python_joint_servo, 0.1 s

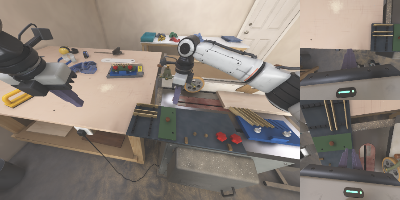R joints 88 26 -79 79 86 -100 -13, 530 -137 1008, -1 -1 -100, 91 -41 0, 15. L joints 98 64 -70 127 93 -101 63, 408 260 1113, 31 0 -95, 0 -100 0, 0. Torso joints 401. Base. Head 0 44. Camera 152 0 1374, 72 0 -69, 0 -100 0
right.servo_j([1.535, 0.452, -1.380, 1.382, 1.508, -1.746, -0.223])
right.gripper.move(0.015)
left.servo_j([1.709, 1.116, -1.216, 2.212, 1.627, -1.772, 1.093])
left.gripper.move(0.000)
torso.move(0.401)
base.move(0.000, 0.000, 0.000)
head.move(-0.001, 0.767)

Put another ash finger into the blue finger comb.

right.servo_j([1.541, 0.278, -1.381, 1.252, 1.483, -1.735, -0.286])
head.move(0.001, 0.767)
